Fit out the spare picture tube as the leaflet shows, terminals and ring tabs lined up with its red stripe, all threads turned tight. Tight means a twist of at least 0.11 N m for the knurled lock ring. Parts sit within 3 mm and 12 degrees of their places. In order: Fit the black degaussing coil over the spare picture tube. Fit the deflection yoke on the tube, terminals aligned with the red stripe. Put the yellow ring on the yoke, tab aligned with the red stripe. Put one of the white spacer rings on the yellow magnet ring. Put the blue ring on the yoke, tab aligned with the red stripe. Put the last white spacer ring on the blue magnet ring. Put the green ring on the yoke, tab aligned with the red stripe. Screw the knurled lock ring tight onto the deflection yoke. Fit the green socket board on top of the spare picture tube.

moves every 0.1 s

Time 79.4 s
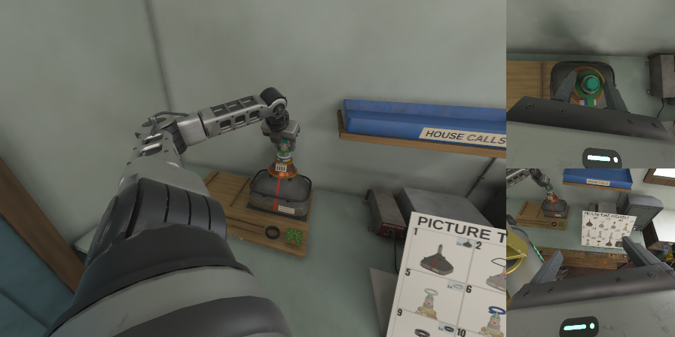C531 R556486210527555579595474486110e535504113 L527568412530582549586500448050e448536351 E566531

L500513500
L500507500
L500502500
hold
hold
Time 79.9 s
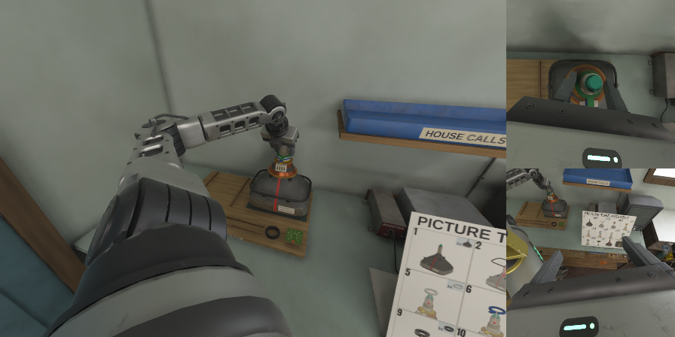C531 R556486210527555579595474486110e535504113 L527572412530582549586500448050e447537350 E566531

hold
hold
L500500500500500500512
hold
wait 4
L497492495
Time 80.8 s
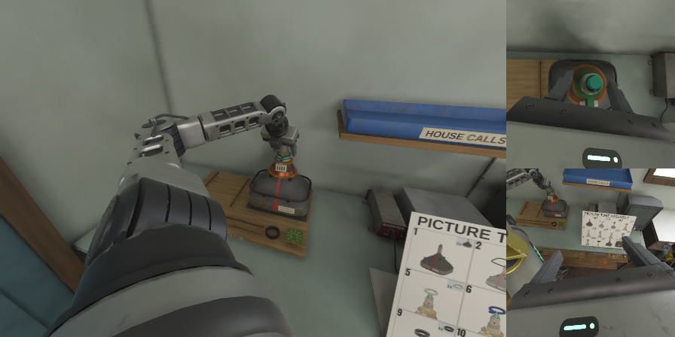C531 R556486210527555579595474486110e535504113 L527572412530582549586500448062e447537350 E566531

L494485488e494504497
L487484477499499501500
L481489468498496501500
L481501463495487502500
L484516462491479504500
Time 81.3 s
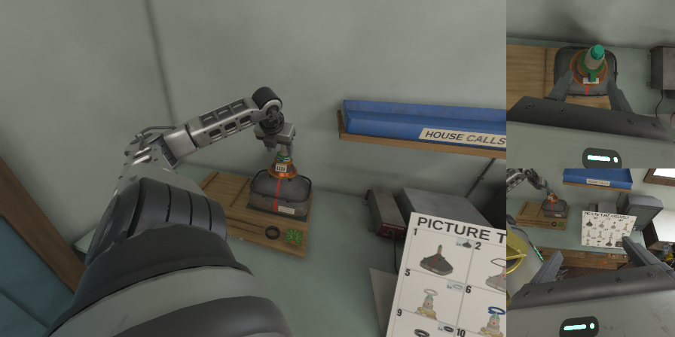C531 R556486210527555579595473486110e536504113 L520567398525584549590499456062e442543347 E566531

L489528465488475505500
L493534468486473504497
L495538470486473502500
L495539473487473501500
L496540474487473500500
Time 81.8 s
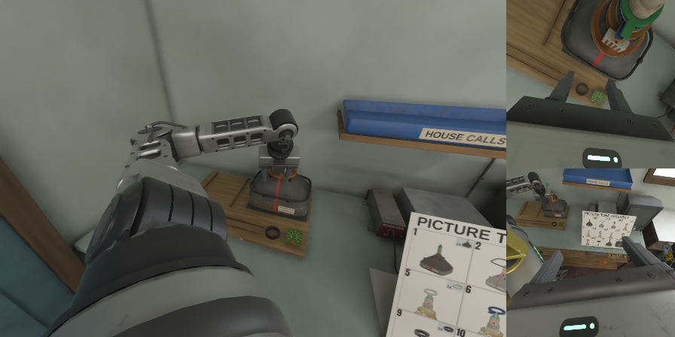C531 R556486210527555579595474486110e536504113 L516583383501594535600499498059e445539349 E566531

L497541475486473498500
L497541476487473497500
L497541478488473496500
L498541480489475494500
L499538483490477494500
